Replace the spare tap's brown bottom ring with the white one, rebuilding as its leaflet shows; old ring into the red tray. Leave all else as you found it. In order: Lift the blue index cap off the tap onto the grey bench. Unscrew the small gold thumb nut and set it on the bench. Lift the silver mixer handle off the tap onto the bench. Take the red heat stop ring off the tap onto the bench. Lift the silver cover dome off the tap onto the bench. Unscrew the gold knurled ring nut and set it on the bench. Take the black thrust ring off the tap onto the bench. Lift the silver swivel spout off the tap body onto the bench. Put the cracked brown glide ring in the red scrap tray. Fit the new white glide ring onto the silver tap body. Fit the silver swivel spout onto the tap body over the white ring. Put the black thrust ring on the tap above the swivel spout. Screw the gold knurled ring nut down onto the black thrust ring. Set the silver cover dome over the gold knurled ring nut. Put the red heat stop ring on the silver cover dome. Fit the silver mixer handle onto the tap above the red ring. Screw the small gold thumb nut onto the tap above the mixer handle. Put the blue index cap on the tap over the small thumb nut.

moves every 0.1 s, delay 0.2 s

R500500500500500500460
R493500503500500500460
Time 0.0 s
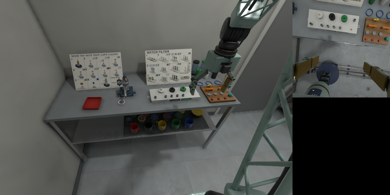C544 R591624389500600500599500510176e570453312

R483500508500500500460
R470500515500500500460
R458499521500500500460
R451498525500500500460
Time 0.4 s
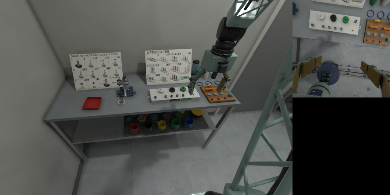C544 R586624392500600500599500510153e568453312

R449498526500500501460
R450497525501500501460
R450497525501500502460
R449497525501499502460
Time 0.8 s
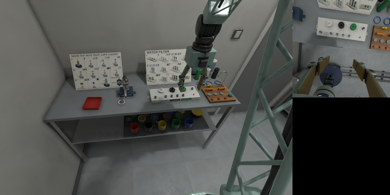C544 R566623402502600499599499510096e559455318

R450498526501499502466
R449497525501500502500
R449497525
R450498525
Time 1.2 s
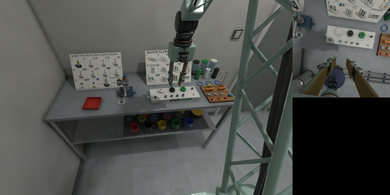C544 R545622412502600499599498511040e549458324

R450497525
R450497525
R449498526
R450499526
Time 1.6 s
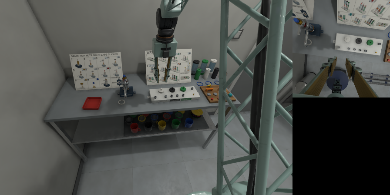C544 R524620423502600499599498510040e539463331

R450499526
R450499525
R450499525
R450500526
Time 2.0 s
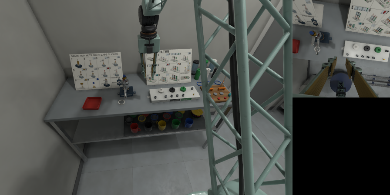C544 R503620433502600499599498510040e529469338

R450501525
R450502525
R450504526
R452507525
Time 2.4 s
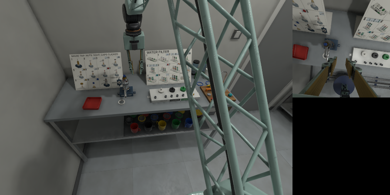C544 R482619443501600499599499510040e517477346

R456511523
R467513517
R481513511
R492510505
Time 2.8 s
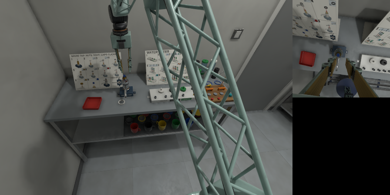C544 R462622453502600499599499510040e506489354

R498505502
hold
hold
hold
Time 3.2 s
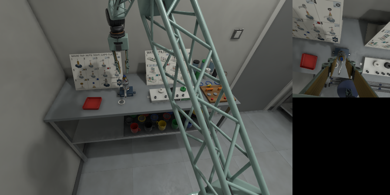C544 R459626455501600500599499510040e502493357

R500502500
R501510500
R502519500
R502522500
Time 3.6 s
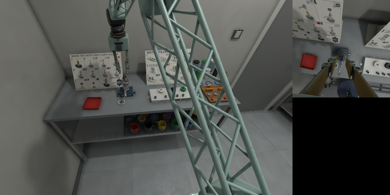C544 R459627455500600500599500510040e503492357

R501518500
R500509500
R500504500
hold
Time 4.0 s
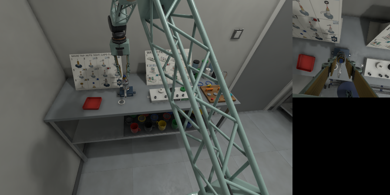C544 R460635455500600500599500510040e502495359

R500500500500500500460
hold
hold
hold
hold
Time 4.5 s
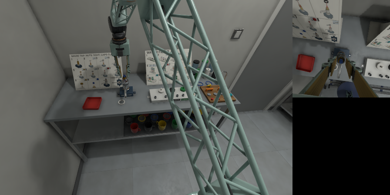C544 R460635455500600500599500510040e502496360

hold
hold
hold
hold
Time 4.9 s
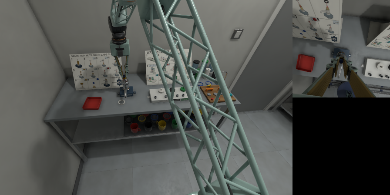C544 R459635455500600500599500510017e502495360

hold
R500495500
R500490500
R501482501
R504479503
R511489512
R519500522
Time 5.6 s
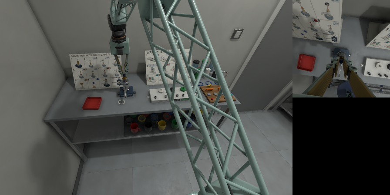C544 R460631455500600500599500510017e502494359

R525515529
R527528530
R524539527
R521544524
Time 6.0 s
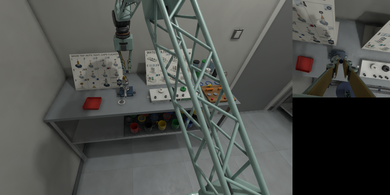C544 R466630463500600499599500511017e506498363

R517546520
R515549516
R511551512
R507552509
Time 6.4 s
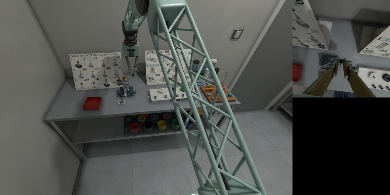C544 R475647473500600498599500510017e509510374

R504549505
R503544502
R502532501
R501521501
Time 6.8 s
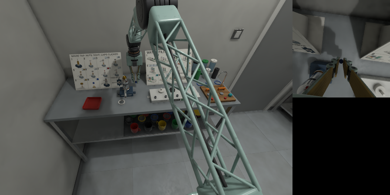C544 R479668477500600499599500510017e509522382

R500509499
hold
R500501500
hold
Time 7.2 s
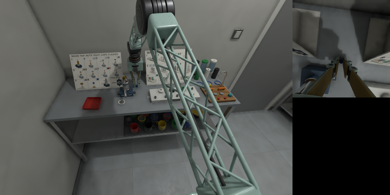C544 R479678477500600500599500510017e509527385

hold
R500501500
R500501500500500500512
hold
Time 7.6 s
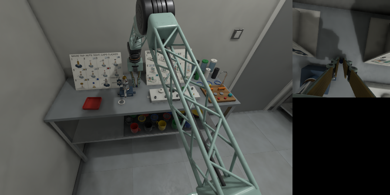C544 R479678478500600500599500510017e509527385

hold
hold
R500499500500500500513
R500490500
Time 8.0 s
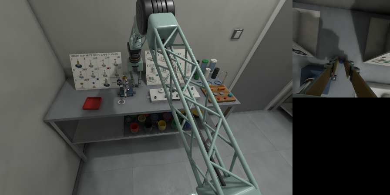C544 R479678478500600500599500510029e509527385

R500479500500502500500
R499470499500509500500
R499468499500515500500
R498468498500518500500
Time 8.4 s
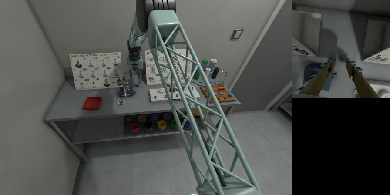C544 R479672477500600500600500508042e509524384

R498469497499519500500
R496470497499520500500
R495470495499519500500
R494470494500519500500
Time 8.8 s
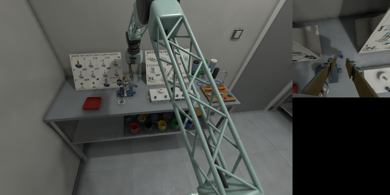C544 R479659476500600500598500481042e510516379

R493470492499519500500
R491473491499519500500
R490473489499519500500
R489474486499518500500
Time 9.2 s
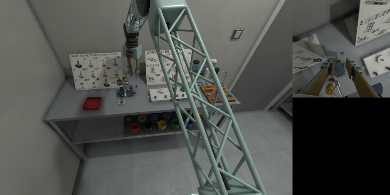C544 R476647474500600500589501454042e510509374

R488475486499518500500
R486477484499519500500
R484480483499519500500
R483483481499519500500
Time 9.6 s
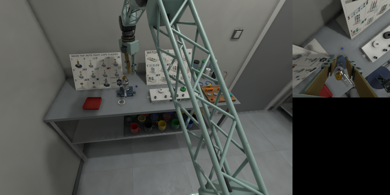C544 R471636468500600501573501432042e508502368

R482487480499519500500
R482492479499518500500
R483499481499516500500
R488509487499512500500
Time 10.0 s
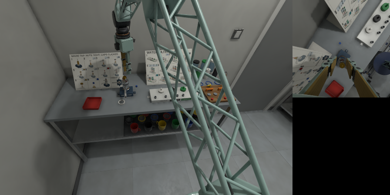C544 R464629460500600501551501414042e505496361

R494517493499507500500
R498521498
R500518499
R500510500500500500500
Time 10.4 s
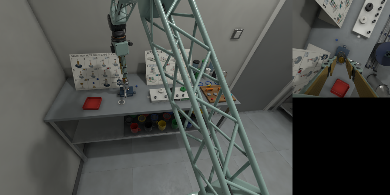C544 R459634455500600500537500407042e502494359

R500504500
R500501500
R500500500500500500460
R500500500500500500460
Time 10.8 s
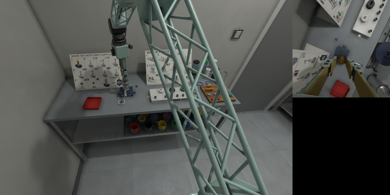C544 R460637455500600500537500407042e501497360

R500500500500500500460
R500500500500500501461
hold
R500500500500500500500
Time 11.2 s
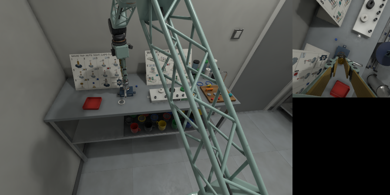C544 R459637455500600500537500407026e501497360

hold
hold
hold
hold
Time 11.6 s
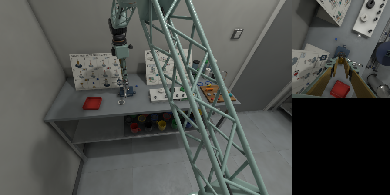C544 R460637455500600500537500407025e502496360

R500500500500483500500
R500500500500466500500
R500500500500458500500
R500500500500458500500
R500500500500459500500
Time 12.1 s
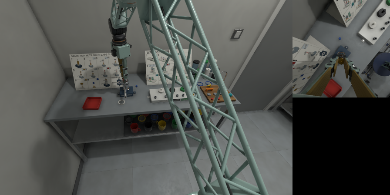C544 R460637455500600500564500423025e502496360

R500500500500459500500
R500500500500458500500
R500500500500458500500
R500500500500459500500
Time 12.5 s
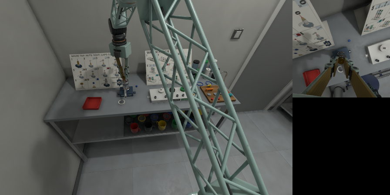C544 R459637455500600500596500473025e502496360

R500500500500459500500
R500500500500458500500
R500499500500458500500
R500499500500459500500
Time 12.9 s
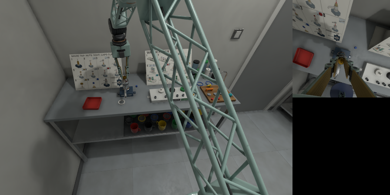C544 R459637455500600500594500534025e502496360

R500499500500459500500
R500499500500458500500
R500499500500458500500
R501499500500459500500
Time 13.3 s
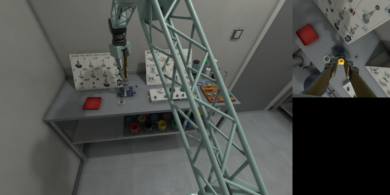C544 R459637455500600500558500582025e502496360

R501499500500459500500
R500499500500459500500
R500499500500458500500
R500499500500458500500
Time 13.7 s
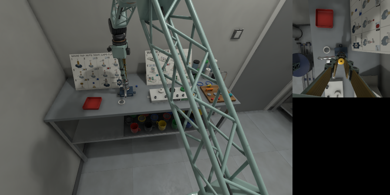C544 R459637455500600500501500600025e502496360

R501499501500459500500
R501499501500459500500
R500499501500459500500
R500499501500458500500
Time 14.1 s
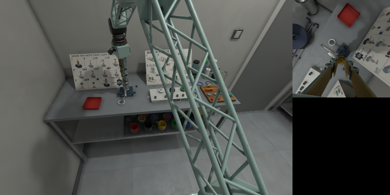C544 R459637455500600500443500582025e502496360

R500499501500458500500
R500499501500459500500
R500498501501459500500
R500498501501459500500
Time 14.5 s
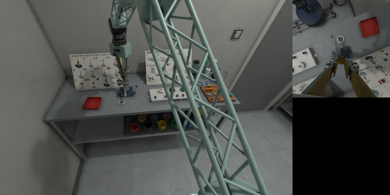C544 R459637455500600500406500535025e502496360

R500498501500462500500
R500498501500477500500
hold
hold
